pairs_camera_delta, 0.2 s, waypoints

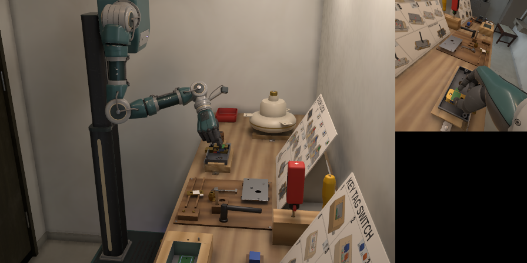R 86 46 1697, 41 86 30, -11 37 -92, 10, tips 15 27 124, 15 61 125, 7 44 68, -10 41 60, -22 40 54. Base. Camera 693, -2 -94 -35

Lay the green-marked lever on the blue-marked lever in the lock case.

position x=+1 y=+1 z=+1 grip=-10 thumb thumb_x=+1 thumb_y=+4 thumb_z=-1 index index_x=+1 index_y=-4 index_z=-1 middle middle_x=+0 middle_y=-1 middle_z=+0 ring ring_x=+0 ring_y=+0 ring_z=+0 little little_x=+0 little_y=+0 little_z=+0 | base forward=+0 left=+0 turn_left=+0.0
